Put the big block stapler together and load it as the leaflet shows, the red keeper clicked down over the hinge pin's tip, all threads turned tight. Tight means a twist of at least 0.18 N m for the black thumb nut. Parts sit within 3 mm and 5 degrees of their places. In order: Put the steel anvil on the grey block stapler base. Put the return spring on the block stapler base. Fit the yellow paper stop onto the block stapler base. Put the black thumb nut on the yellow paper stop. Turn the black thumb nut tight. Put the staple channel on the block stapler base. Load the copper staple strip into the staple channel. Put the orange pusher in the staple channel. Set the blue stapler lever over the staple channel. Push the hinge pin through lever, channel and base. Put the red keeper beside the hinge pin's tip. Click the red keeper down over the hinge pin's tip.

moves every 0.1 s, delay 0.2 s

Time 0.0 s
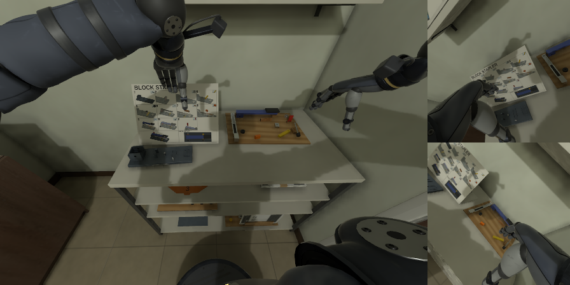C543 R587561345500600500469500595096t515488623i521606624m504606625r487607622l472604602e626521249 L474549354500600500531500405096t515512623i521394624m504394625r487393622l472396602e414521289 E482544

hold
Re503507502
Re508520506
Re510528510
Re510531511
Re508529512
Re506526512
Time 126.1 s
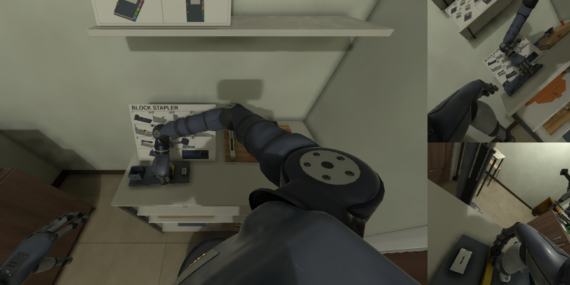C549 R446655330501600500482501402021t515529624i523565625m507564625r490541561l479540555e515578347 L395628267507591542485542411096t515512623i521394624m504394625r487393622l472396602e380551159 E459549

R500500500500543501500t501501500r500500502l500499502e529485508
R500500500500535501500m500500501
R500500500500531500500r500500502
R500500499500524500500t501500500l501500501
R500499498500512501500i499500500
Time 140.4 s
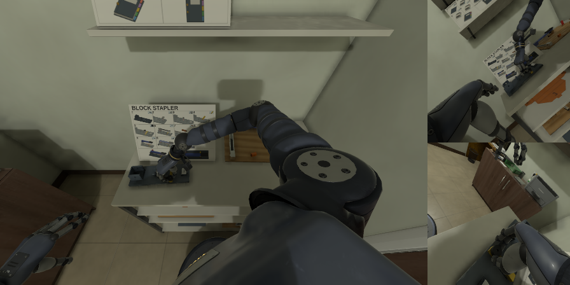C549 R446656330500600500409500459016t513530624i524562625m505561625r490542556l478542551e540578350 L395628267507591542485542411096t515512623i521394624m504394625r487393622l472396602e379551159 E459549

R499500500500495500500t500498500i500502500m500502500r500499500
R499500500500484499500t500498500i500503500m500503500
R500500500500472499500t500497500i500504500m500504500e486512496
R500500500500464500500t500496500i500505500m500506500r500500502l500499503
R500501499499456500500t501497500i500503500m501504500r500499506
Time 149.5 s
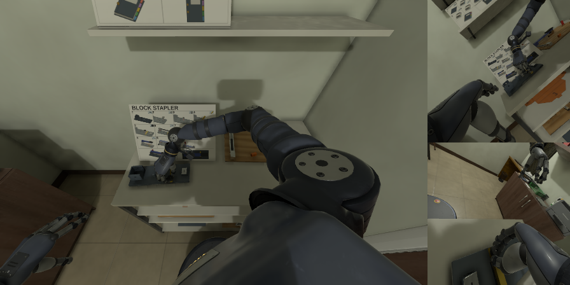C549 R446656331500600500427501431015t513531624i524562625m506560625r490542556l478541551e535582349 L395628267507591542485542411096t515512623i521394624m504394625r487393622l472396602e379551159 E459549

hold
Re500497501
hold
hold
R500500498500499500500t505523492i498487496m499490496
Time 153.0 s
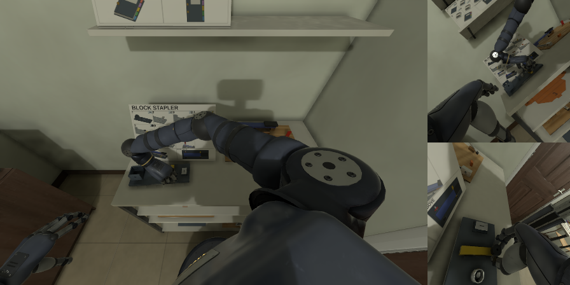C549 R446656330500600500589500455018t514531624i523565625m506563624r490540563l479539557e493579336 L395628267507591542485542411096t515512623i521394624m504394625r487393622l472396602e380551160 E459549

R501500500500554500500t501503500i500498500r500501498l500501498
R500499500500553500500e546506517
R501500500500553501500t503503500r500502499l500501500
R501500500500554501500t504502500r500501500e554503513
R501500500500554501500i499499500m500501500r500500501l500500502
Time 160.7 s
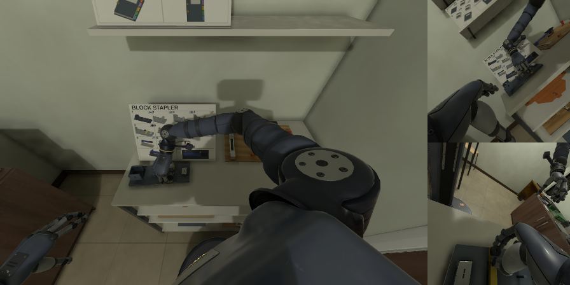C549 R446655330500600500464500407018t515529624i524563626m507561625r490540565l479539559e526584347 L395628267507591542485542411096t515512623i521394624m504394625r487393622l472396602e380551159 E459549

Rl501501498
Rr500500497l500500498
hold
Rt504524492i496485495m499489495r500501497l500500498
R501500500500508500500t504529489i496483494m499487494l500501498
R501500501501528500500t505530488i496482493m499487493r500501498l500501498
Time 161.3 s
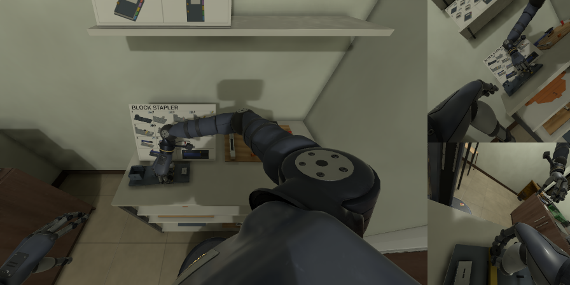C549 R446655330500600499464499407016t514530624i525562626m507560625r490540560l479540554e526584347 L395628267507591542485542411096t515512623i521394624m504394625r487393622l472396602e380551159 E459549

R501500501501542500500t505528489i497484494m499488494r500501498l500501498e534493506
R502500501500543500500t507530488i497483493m498486493
R501500501500540500500t509530488r500501499
R500500500500531500500t512529488r500502499
R500499500500516501500
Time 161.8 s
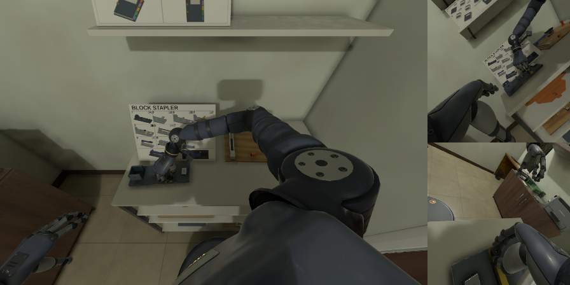C549 R446656330500600500424500435015t510531624i525560626m506561625r490542556l478541551e537582349 L395628267507591542485542411096t515512623i521394624m504394625r487393622l472396602e379551160 E459549

hold
Rt515528488i495483493
hold
Rt516529488
hold
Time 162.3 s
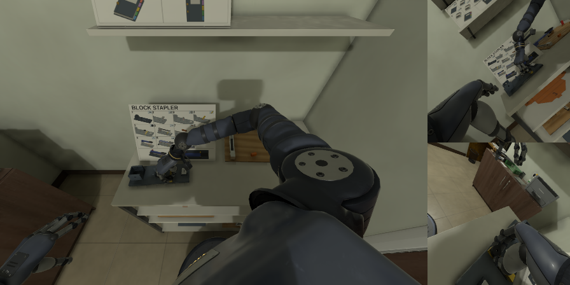C549 R446656330500600500409500459012t508532623i526560625m505559624r490543556l478541551e541581349 L395628267507591542485542411096t515512623i521394624m504394625r487393622l472396602e380551159 E459549

hold
R500499499t517529487i494482492m501488494
hold
hold
R500499499500511499500
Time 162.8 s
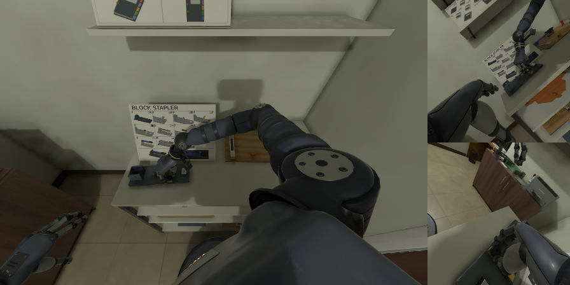C549 R446656330500600500409500459012t509532623i526560626m505558624r490543556l478541551e541581349 L395628267507591542485542411096t515512623i521394624m504394625r487393622l472396602e380551159 E459549

R500499498500520499500t516530487i495480492
R500499498500516500500
R500499498500507501500
hold
Rt517531487i498480493m499489495
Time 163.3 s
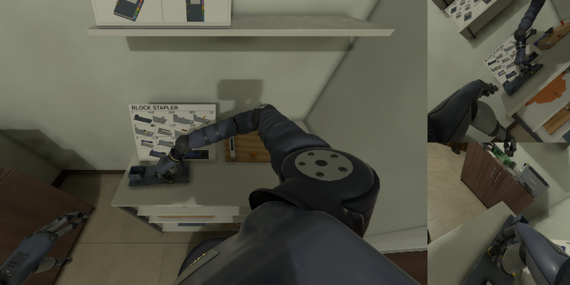C549 R446656331501600500403501476014t511531624i523562626m506558624r490543556l478541551e543581349 L395628266507591542485542411096t515512623i521394624m504394625r487393622l472396602e380551159 E459549

Rt513523492i498485495m500492496
R500499498500500500500t505508498i499495499m500497499
R500499498500499500500t499499500i499501500m501501500
R500499498500498500500t500498500i499502500m500502500
R500499498500496500500t500497500i499504500m500503500e497495502
R501500498500486500500t501497500i499504500m500505500e491490504
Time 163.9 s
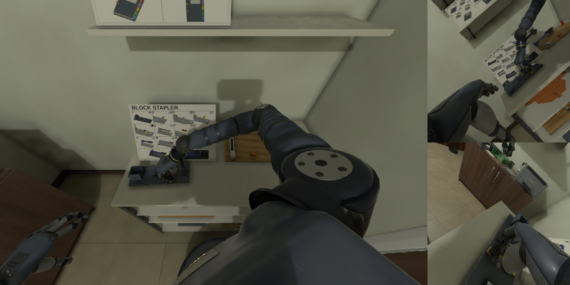C549 R446655330500600500403500476016t511529624i524563626m506559625r490543556l478541551e543581349 L395628266507591542485542411096t515512623i521394624m504394625r487393622l472396602e380551159 E459549

R501500499500475499500t503495500i500506499m501509500r500498504l500500503
R500500501500469500500t504496500i500503499m501509500l500499503
R499499501500464500500t503499500m500505500r500498507l501498506e479503499
R500500500500459500500i501500500r500499504l500499504
R499499500500454501500r500500504
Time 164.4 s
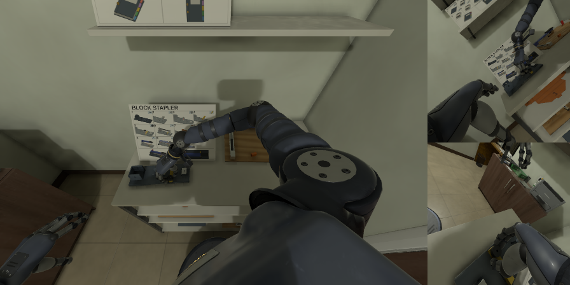C549 R446655330501600500412501452028t513524624i523569626m506566625r490542558l478541552e538579350 L395628267507591542485542411096t515512623i521394624m504394625r487393622l472396602e380551159 E459549

R499500499500450500500r500500502l500500502e456504492
R499500500500447500500r500500502
R499500500500445500500m500499501r500500502
R500500500500445499500l501500501e448496483
R499500500501445499500r500499501
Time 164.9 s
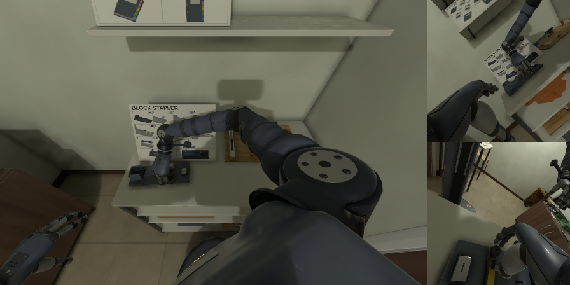C549 R446655330500600500476500403030t515524624i524569625m506570625r490541564l478540558e519581347 L395628267507591542485542411096t515512623i521394624m504394625r487393622l472396602e379551159 E459549

R499500501501445500500e457492481
R500500500501445500500
R501500501501452500500l500499501
R500500501502472499500
hold
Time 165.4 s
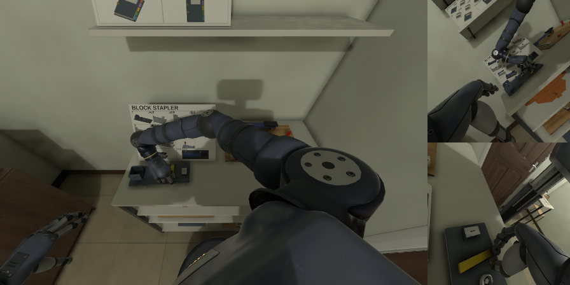C549 R446655330499600499576500436030t515524624i524569625m506569626r490540566l479540559e496579338 L395628267507591542485542411096t515512623i521394624m504394625r487393622l472396602e380551159 E459549

R501500501501499500500
hold
hold
hold
hold
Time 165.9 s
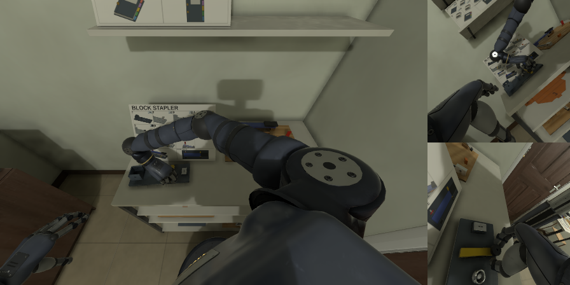C549 R446655330500600500590500456030t515524624i524569625m506569626r490540566l479539560e493578336 L395628267507591542485542411096t515512623i521394624m504394625r487393622l472396602e380551159 E459549

R500501500
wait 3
R500500500500501500500t500504501i500495500m500494500
R500500500500502500500
R500500500500502500500t500504500i500494500m500494499e499497501
R500500501500502500500t500503500i500499500m500498499
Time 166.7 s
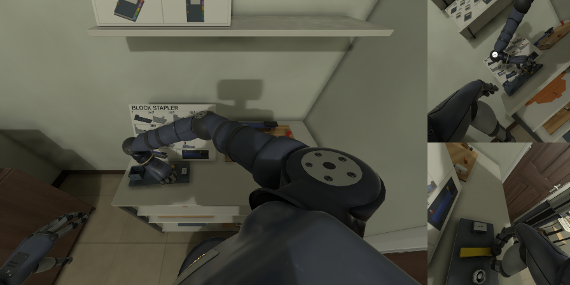C549 R446656330500600500590500456028t515525624i524568626m506568626r490540566l479539560e493578336 L395628267507591542485542411096t515512623i521394624m504394625r487393622l472396602e380551159 E459549

R499500501500503500500t501506498i499497499m500496498l500501499
R499500501500506500500t501513496i499493498m500493497r500500497l501500497
R500500501500524500500t502519494i498489497m500489496l501500497
R500500501500543500500i498489496m500488495r500500497l501500497
R500500500500553501500t503518494r500500497l501500497e533506517
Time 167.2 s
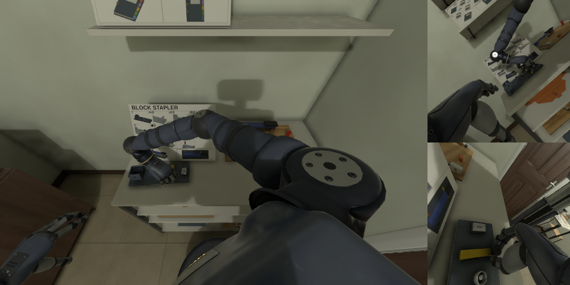C549 R446655330500600500587500450019t515531624i524565626m506565625r490540565l479539559e493577337 L395627267507591542485542411096t515512623i521394624m504394625r487393622l472396602e380551159 E459549

R500500500500554501500t506516495r500500497
R500499500500555500500t509515495i498491497m499491496r500500497l500500498
R500499501500555500500t512514495i498492498r500500497l500500498e551504517
R501499501500555501500
R503500501500555501500t514512496m500497499r499501498l500501498e553496513
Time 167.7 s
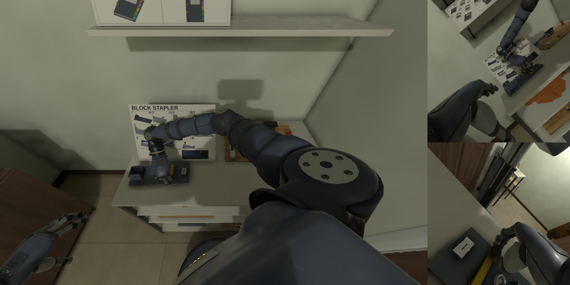C549 R446656330501600500514500401013t507534623i524563624m507562624r491540560l479539554e510581344 L395628267507591542485542411096t515512623i521394624m504394625r487393622l472396602e380551159 E459549

R505499500500551501500t508511497m500497500
R506499499500546500500t508509498e537487508
R507499497499534500500t508506499i499492498r500501499l500501499e525485506
R506499497499517501500t510503501i499493499m500500501
R504499496t510500502i499494499m500501501r500501499l500501499
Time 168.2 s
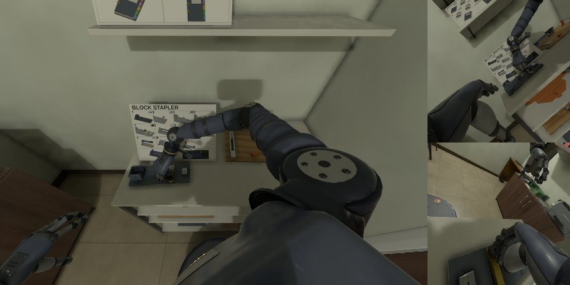C549 R445656331501600501428501431003t506541620i523563625m506555622r490540558l479540552e534579350 L395628266507591542485542411096t515512623i521394624m504394625r487393622l472396602e380551159 E459549

Rt510497502i499495499m500502501r500502499
Rt510496502i500497499m500502501r500502500l500500501
R505500497501505499500t510495502m500503501r500500502l500499502
R505501497501515499500i500498500r500499504l501499503
R504501497500517499500t509497502r500499504l501499503
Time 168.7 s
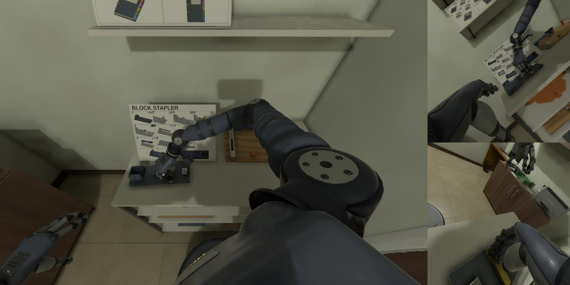C549 R445656331499600500418499443007t506538622i524562626m506557624r490542556l478541551e537577351 L395628266507591542485542411096t515512623i521394624m504394625r487393622l472396602e380551159 E459549

Rr500499504l501499503
R504501496500502500500l500499503
R504501496t508498501i499498499r500499502
Rm500501501r500500502l500500502
Rt509497501i499499499m500502501
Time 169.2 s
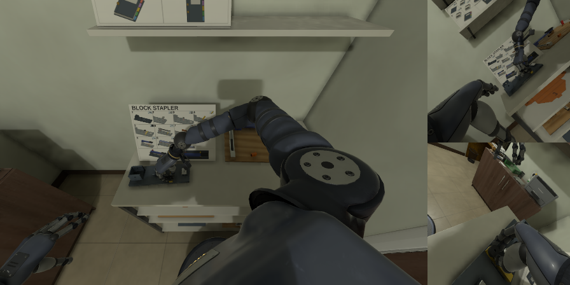C549 R445655331500600500409500460011t507535623i524563626m506559624r490541562l479539556e539575351 L395628266507591542485542411096t515512623i521394624m504394625r487393622l472396602e380551159 E459549

R504501496500498499500t509494502i500501500m500505501r500500502
R504501496500497499500t508491502i500505500m500508500r500500502l500500502
R503501496500497499500t508491502i500505500m500508500
R501500498500497500500t504495500r500500501
R500500500500497500500
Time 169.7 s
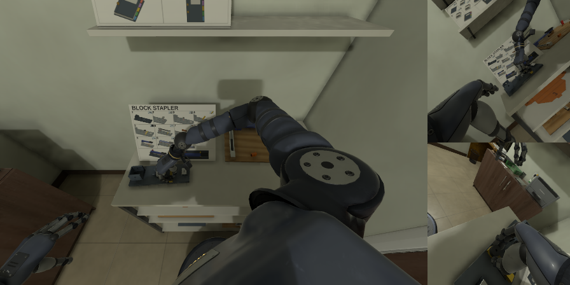C549 R446656330500600500409500458023t513527625i524566626m506565625r490541565l478539559e538575351 L395628267507591542485542411096t515512623i521394624m504394625r487393622l472396602e380551159 E459549

R500501501500491500500t500499500
R500501501500478500500
R500500500500469500500
R499499499500466500500
R499499499500473500500
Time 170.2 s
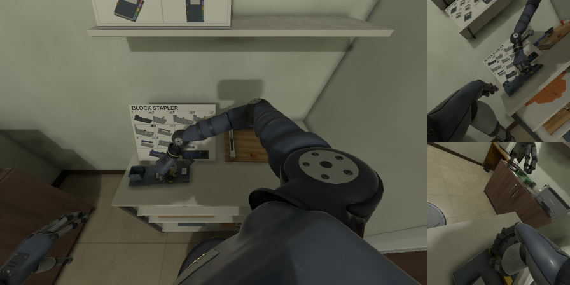C549 R446656331500600500418500443030t515524625i524569626m506569626r490540566l478539560e537577351 L395628267507591542485542411096t515512623i521394624m504394625r487393622l472396602e380551159 E459549

R500500499500487500500e490501499
hold
R501500501500500500500
hold
hold
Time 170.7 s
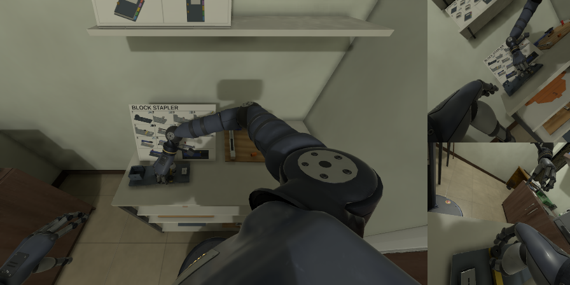C549 R446656330500600500444500417030t515524625i524569626m506569626r490540566l478539560e530579350 L395628267507591542485542411096t515512623i521394624m504394625r487393622l472396602e380551159 E459549

R499500499t500507500i500493500m500495500
hold
Rt500507500i500493500m500495500
Rt500501499i500498499m500494499
Rm500495500
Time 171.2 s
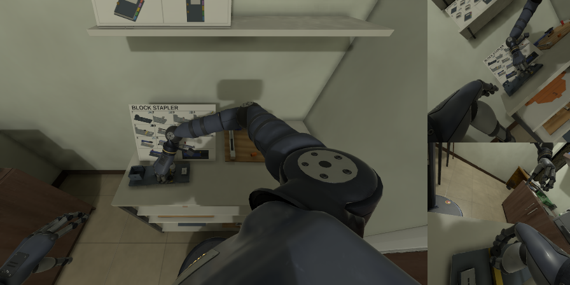C549 R446656330500600500444500417021t515528625i524564626m506565626r490540566l478539560e530579350 L395628267507591542485542411096t515512623i521394624m504394625r487393622l472396602e380551159 E459549

Rt500504499i499496499m501500500
Rt501515496i498491498m500496498r500500499l501500499
Rt502524493i498487497m500492496r500500497l501500497
Rt502525492i498487496m499491496
Rr500500497l501500497
Rt503525491i497486495m499490495r500500497l501500498
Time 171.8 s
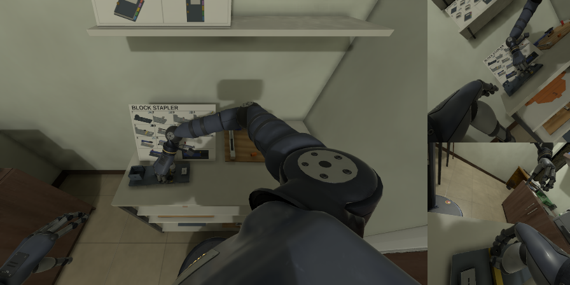C549 R446656330500600500444500417017t515529624i524562626m506561625r490540565l479539558e530579350 L395628267507591542485542411096t515512623i521394624m504394625r487393622l472396602e380551159 E459549

Rl500500498
Rt503526491i497485495r500500497l500500498
R500500500500508500500t503527490l500500498
R500500500500523500500i497485494r500501497l500501498
R500500500501532500500t503528489i497484494l500501498e519488505
R500500501501533500500t506530488i497483494m500489495r499501498
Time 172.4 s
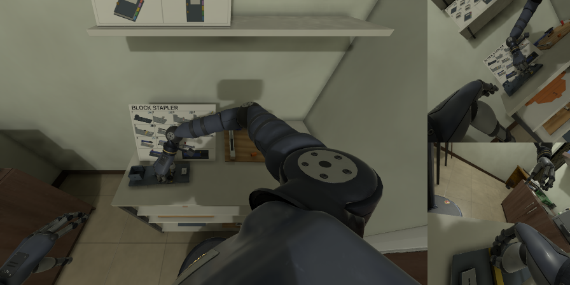C549 R446656330500600500440500420016t514530625i524562626m505560624r491540559l479539554e531579350 L395628267507591542485542411096t515512623i521394624m504394625r487393622l472396602e380551159 E459549

R499500501500529500500t509530488l500501499
R499499501500518501500t512530489m500488495r499501499l500501499
Rt513529488
Rt515530488m500487494r500502499l500501499
hold
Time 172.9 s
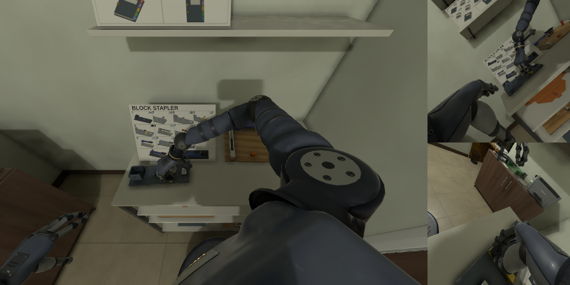C549 R446656330501600500410500457014t507532624i525560625m505561624r490541557l479541552e538574352 L395628267507591542485542411096t515512623i521394624m504394625r487393622l472396602e379551160 E459549

hold
Rt512521493i497489496m499491496
Rt503506499i499497499m500497499
Rt500499500i500501500m500501500r500499500
Rt500498500i500502500m500502500
Rt500497500i500503500m500504500
Rt501496500i500505500m500505500r500500501l500500501
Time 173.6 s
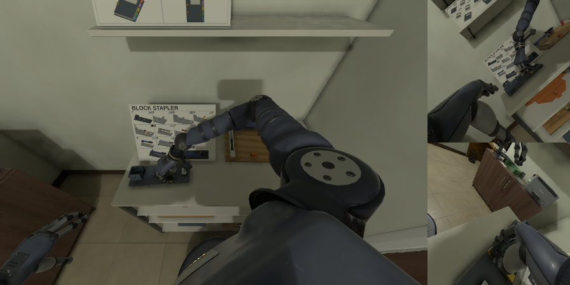C549 R446656330500600500409500459016t507530624i525561626m506562625r490543556l478542551e538574352 L395628267507591542485542411096t515512623i521394624m504394625r487393622l472396602e380551159 E459549

Rt504491500i499511499m500510500r500500503l501498503
Rt505493500m500507500r500499503l501497504
Rt505495501i499506500r500498507l500499503
Rt504499500r500500504l500499502
Rr500500504l500500502
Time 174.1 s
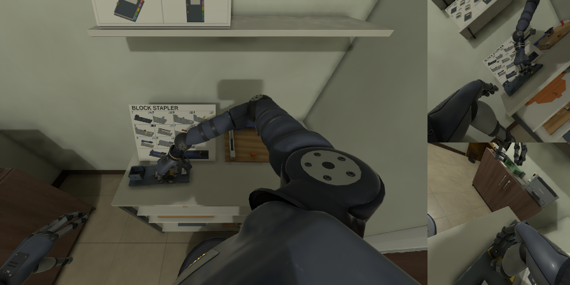C549 R446656330500600500409500459036t512521624i524573625m506572625r490541559l479540554e538574352 L395628267507591542485542411096t515512623i521394624m504394625r487393622l472396602e380551159 E459549

R500496500r500500502
R500491501m500501500r500500502l500500502
R500483504r500500502
R502477507l501500502
R510474515r500499501e514485503
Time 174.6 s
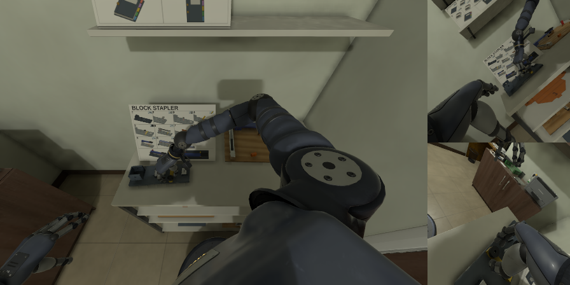C549 R446653331500600500409500459037t515521624i524573626m506573625r490541565l478539557e539573352 L395628267507591542485542411096t515512623i521394624m504394625r487393622l472396602e380551159 E459549

R521476522l500500502e524484502
R535485523l500500501
R546495521
R551500518
R552503517499501499500
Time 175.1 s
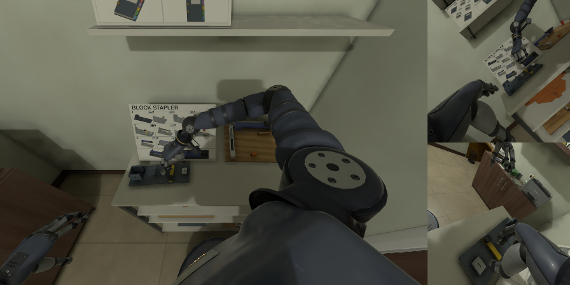C549 R455642339500600501409500459037t515521624i524573626m506573625r490540566l478539559e550566353 L395628267507591542485542411096t515512623i521394624m504394625r487393622l472396602e380551159 E459549

R552503517499504499500
R552503517500506500500e543490483
R552503517500507500500e541488481
R551503517500508500500
R551503516500508499500
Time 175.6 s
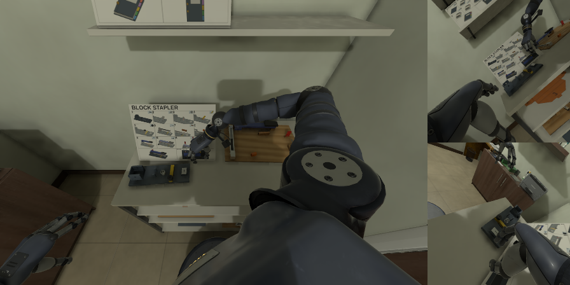C549 R485643349500600500406500465037t515521624i524573626m506573625r490540566l479539559e575563345 L395627267507591542485542411096t515512623i521394624m504394625r487393622l472396602e380551159 E459549

R551502517500508499500
R552503517500507500500
R552503518500508500500
R550503520500508500500
R546504524499508499500
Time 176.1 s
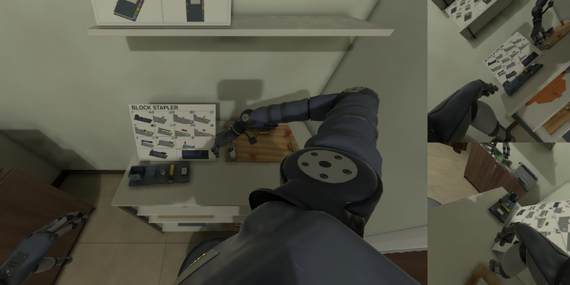C549 R513645358500600500402500479037t515521624i524573626m506573625r490540566l479539559e593557333 L395628267507591542485542411096t515512623i521394624m504394625r487393622l472396602e380551159 E459549

R534507535499508499500
R518508545500508500500
R501509549500508500500
R490510548500507499500
R487510541501506499500e472513523
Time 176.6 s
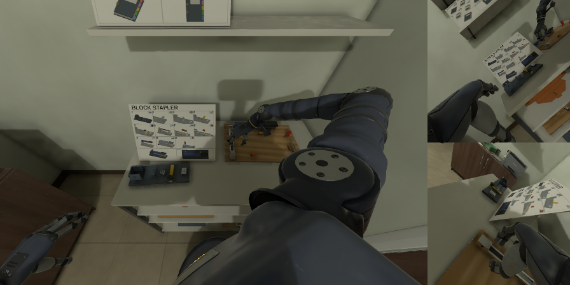C549 R530648377499600500400499494037t515521624i524573626m506573625r490540566l479539559e597555330 L395627267507591542485542411096t515512623i521394624m504394625r487393622l472396602e379551159 E459549

R489509532501505500500
R493509519501503500500
R497509507
R499505502501501500500
hold
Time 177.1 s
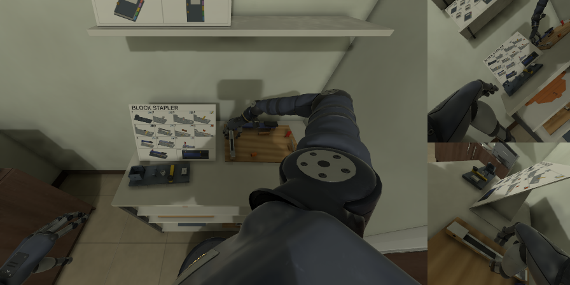C549 R526653393500600499400500503037t515521624i524573626m506573625r490540566l479539559e584562339 L395628266507591542485542411096t515512623i521394624m504394625r487393622l472396602e380551159 E459549

hold
hold
hold
R500505499
R500510499499500499500
R500513499
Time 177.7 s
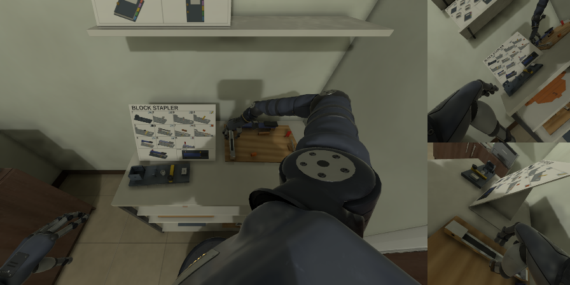C549 R525654394500600500400500504037t515521624i524573626m506573625r490540566l479539559e584563340 L395628267507591542485542411096t515512623i521394624m504394625r487393622l472396602e380551159 E459549

R499513500500500500500
R500511500
R500507500
R500504500
R500502500
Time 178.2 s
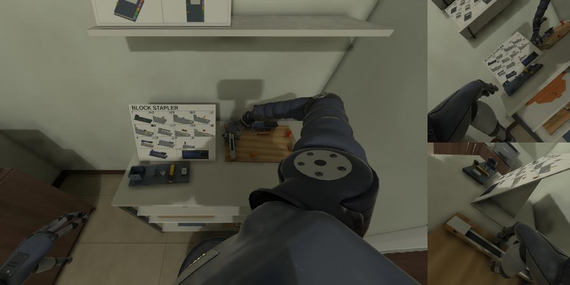C549 R525660393501600499400501504037t515521624i524573626m506573625r490540566l479539559e581566341 L395628267507591542485542411096t515512623i521394624m504394625r487393622l472396602e380551159 E459549

hold
Ri499499500
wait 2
Rt500504501i500494500m500496501
hold
Rt500505500i500494500m500495500
Rt500506500i500494500m500494500
